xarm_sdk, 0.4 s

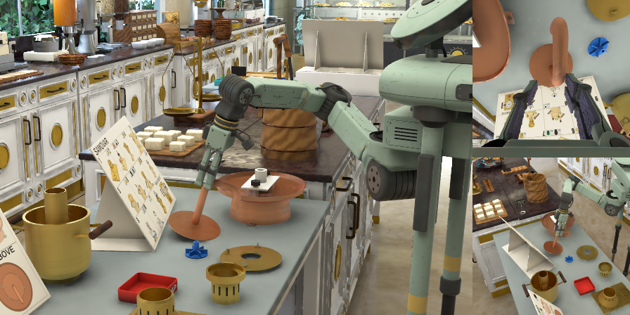R 672 158 158, 29 8 -95, -26 97 1, 50. Base. Camera -338 1616 668, 52 -82 -25, -84 -54 0
arm.set_servo_cartesian([671.6, 157.9, 157.5, 179.7, 17.8, -165.2])
arm.set_gripper_position(354)
base.move(0.0, 0.0, 0.0)

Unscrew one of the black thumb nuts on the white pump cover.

arm.set_servo_cartesian([655.5, 133.7, 196.7, 170.7, 12.0, -203.5])
arm.set_gripper_position(242)
base.move(0.0, 0.1, 0.0)
